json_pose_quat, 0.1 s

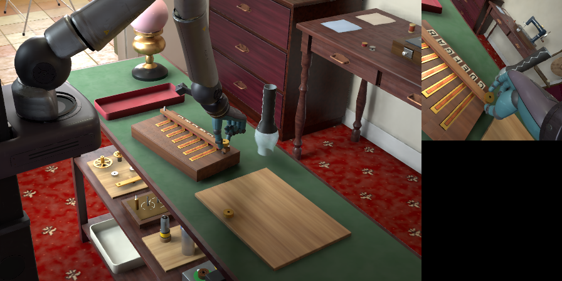R 546 5 84, 0 0 -100, 93 36 0, 18, tips 12 23 124, 18 68 125, 6 44 73, -10 41 65, -21 40 59. Base. Camera -311 -1161 940, 49 71 -51, 83 -56 2
{"arm": {"position": [0.546, 0.005, 0.084], "rotation": [0.002, 0.567, 0.824, -0.001], "gripper": 0.018, "thumb": [0.012, 0.023, 0.124], "index": [0.018, 0.068, 0.125], "middle": [0.006, 0.044, 0.073], "ring": [-0.010, 0.041, 0.065], "little": [-0.021, 0.040, 0.059]}, "base": [0.000, 0.000, 0.000]}

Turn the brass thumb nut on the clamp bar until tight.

{"arm": {"position": [0.546, 0.004, 0.084], "gripper": 0.009, "thumb": [-0.003, 0.031, 0.124], "index": [0.032, 0.061, 0.125]}}
